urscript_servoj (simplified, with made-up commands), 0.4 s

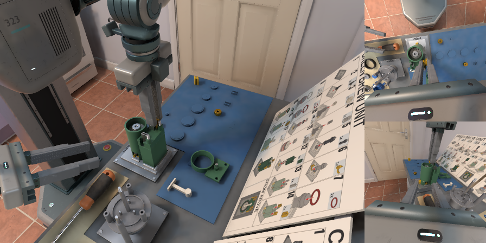R joints 72 86 -94 141 -59 11 -52, 435 -191 99, 39 86 -34, 91 -42 0, 46. L joints 110 10 -100 101 -71 81 88, 521 -50 132, 0 0 -100, -1 100 0, 13. Torso joints 621. Camera 808 -386 538, -38 61 -70, 87 49 -4
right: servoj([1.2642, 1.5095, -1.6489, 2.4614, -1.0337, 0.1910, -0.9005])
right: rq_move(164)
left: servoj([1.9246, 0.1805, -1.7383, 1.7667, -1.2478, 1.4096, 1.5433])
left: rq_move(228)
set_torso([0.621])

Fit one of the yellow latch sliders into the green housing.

right: servoj([1.2644, 1.5095, -1.6493, 2.4619, -1.0352, 0.1906, -0.8991])
left: servoj([1.9227, 0.1799, -1.7396, 1.7665, -1.2489, 1.4092, 1.5434])
left: rq_move(199)
